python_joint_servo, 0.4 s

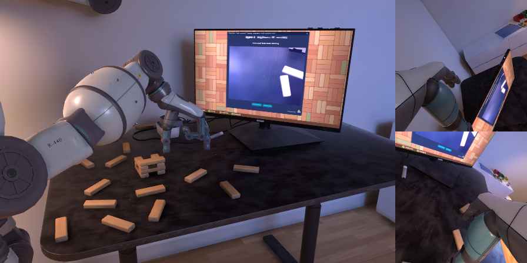R joints 14 26 -31 117 -4 -88 56, 545 -160 89, -1 -1 -100, 94 -35 0, 66, tips 22 -1 153, 21 117 155, 9 54 92. L joints 81 13 -38 83 32 -106 36, 814 33 600, 0 0 -100, -100 0 0, 119, tips 21 14 152, 30 -130 154, 6 -130 154. Torso joints 567. Camera 141 -918 424, 47 82 -32, 86 -50 -1
right.servo_j([0.251, 0.452, -0.547, 2.045, -0.078, -1.541, 0.979])
right.gripper.move(0.066)
right.move_thumb(0.022, -0.001, 0.153)
right.move_index(0.021, 0.117, 0.155)
right.move_middle(0.009, 0.054, 0.092)
left.servo_j([1.410, 0.224, -0.664, 1.454, 0.560, -1.843, 0.635])
left.gripper.move(0.119)
left.move_thumb(0.021, 0.014, 0.152)
left.move_index(0.030, -0.130, 0.154)
left.move_middle(0.006, -0.130, 0.154)
torso.move(0.567)

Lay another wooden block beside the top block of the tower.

right.servo_j([0.406, 0.354, -0.475, 1.756, -0.145, -1.553, 1.083])
right.move_thumb(0.022, 0.000, 0.153)
left.servo_j([1.411, 0.224, -0.664, 1.454, 0.560, -1.844, 0.635])
left.move_thumb(0.021, 0.013, 0.152)
